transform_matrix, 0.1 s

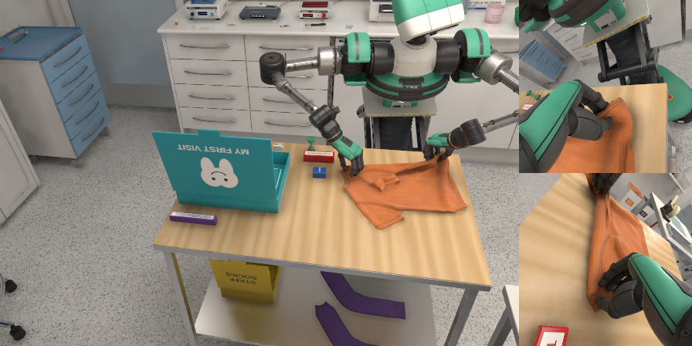R 428 -241 819, 1 0 -100, 38 92 1, 14, tips 15 32 124, 21 62 125, 4 62 126, -12 62 122, -28 64 110. L 403 59 841, -11 2 -99, 88 46 -9, 0, tips 15 -44 122, 22 -56 125, 4 -55 124, -13 -51 122, -28 -53 109. Base. Camera 1619 -419 1739, -78 -9 -62, -7 100 -6
right matrix: -0.923 0.384 0.010 0.428 0.384 0.923 0.002 -0.241 -0.008 0.006 -1.000 0.819; gripper: 0.014; thumb: 0.015 0.032 0.124; index: 0.021 0.062 0.125; middle: 0.004 0.062 0.126; ring: -0.012 0.062 0.122; little: -0.028 0.064 0.110
left matrix: -0.460 0.881 -0.109 0.403 0.885 0.465 0.020 0.059 0.068 -0.087 -0.994 0.841; gripper: 0.000; thumb: 0.015 -0.044 0.122; index: 0.022 -0.056 0.125; middle: 0.004 -0.055 0.124; ring: -0.013 -0.051 0.122; little: -0.028 -0.053 0.109
base: 0.000 0.000 0.000

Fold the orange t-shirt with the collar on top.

right thumb: 0.014 0.033 0.124; little: -0.028 0.065 0.110
left matrix: -0.436 0.878 -0.198 0.415 0.893 0.450 0.029 0.058 0.115 -0.164 -0.980 0.847; thumb: 0.017 -0.052 0.119; index: 0.021 -0.048 0.122; middle: 0.004 -0.054 0.123; little: -0.028 -0.054 0.109
